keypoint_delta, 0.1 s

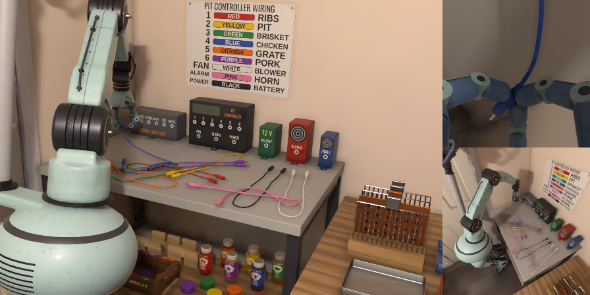R -351 469 1684, -4 100 9, -100 -3 -7, 6, tips 0 -15 132, 6 5 131, -8 6 131. Base. Camera 529, 1 30 95, 100 -4 0

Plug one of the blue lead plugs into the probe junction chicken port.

R495504545504499508515501512t500511494i493490493m507489492 B500500500
